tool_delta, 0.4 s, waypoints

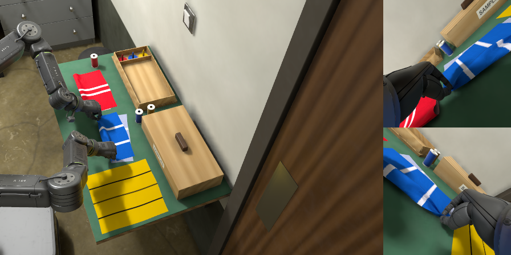R -176 1315 882, 16 98 8, 90 -17 40, 0, tips 13 31 103, 15 43 104, 6 38 53, -8 36 47, -18 35 43. L -256 1314 1065, 16 98 7, -90 17 -40, 0, tips 7 -36 102, 14 -42 104, 5 -38 53, -9 -36 47, -18 -35 43. Base. Camera 1335, 9 78 62, 99 -11 0

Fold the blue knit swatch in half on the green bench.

R500498500500500500500t500501500i499502500m500499504r500500501l500500502 L500501501500500500500t506502501i500498500m500502503r500500501l500500502
